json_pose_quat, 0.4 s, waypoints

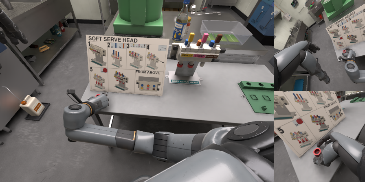R 580 -14 17, 75 6 -66, -1 -100 -9, 25, tips 17 18 123, 26 75 125, 6 44 74, -13 40 66. L 484 135 392, -4 6 -100, -98 19 5, 96, tips 17 13 122, 29 -106 123, 6 -107 125, -18 -107 121. Base. Head -24 50. Camera 121 -31 553, 59 -26 -76, -41 -91 0
{"right": {"position": [0.580, -0.014, 0.017], "rotation": [0.041, -0.911, 0.022, -0.410], "gripper": 0.025, "thumb": [0.017, 0.018, 0.123], "index": [0.026, 0.075, 0.125], "middle": [0.006, 0.044, 0.074], "ring": [-0.013, 0.040, 0.066]}, "left": {"position": [0.484, 0.135, 0.392], "rotation": [0.002, -0.635, 0.771, 0.037], "gripper": 0.096, "thumb": [0.017, 0.013, 0.122], "index": [0.029, -0.106, 0.123], "middle": [0.006, -0.107, 0.125], "ring": [-0.018, -0.107, 0.121]}, "base": [0.000, 0.000, 0.000], "head": [-0.420, 0.864]}

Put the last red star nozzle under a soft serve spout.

{"right": {"position": [0.581, -0.014, 0.012], "rotation": [0.041, -0.911, 0.022, -0.409], "gripper": 0.015, "thumb": [0.017, 0.025, 0.123], "index": [0.025, 0.066, 0.125]}}
